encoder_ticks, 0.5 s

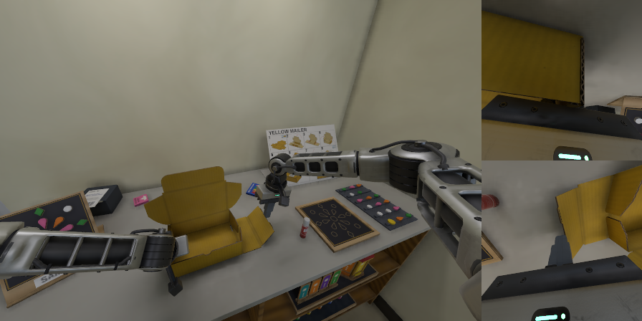R joints 91 48 -110 83 -82 65 -147, 504 -263 839, 3 13 -99, -1 99 13, 0. L joints 89 20 -123 102 40 -64 106, 498 74 801, 59 4 -81, -2 100 3, 17. Torso joints 386. Base. Camera 123 -30 1288, 84 -29 -46, -32 -95 0
3083,2592,799,2998,1120,2792,371,0,3061,2271,650,3207,2506,1324,3260,17,386,0,0,2048

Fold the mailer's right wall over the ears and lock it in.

3046,2538,810,2994,1113,2752,419,0,3043,2259,641,3188,2476,1320,3279,17,385,0,0,2048
